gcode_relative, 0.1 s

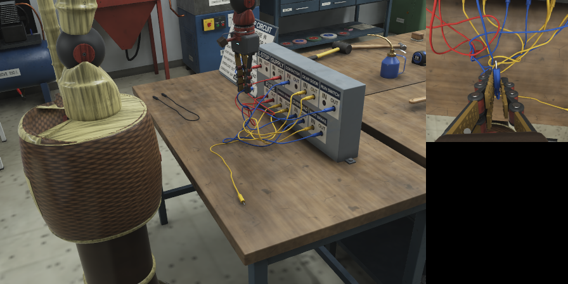R 527 9 211, 0 1 -100, 13 -99 -1, 10. Base. Camera -38 -1174 716, 30 83 -47, 92 -38 -7

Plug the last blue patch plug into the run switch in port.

G91 G1 X1.4 Y-19.9 Z-0.3 A0.1 B0.0 C-1.7 S0.1
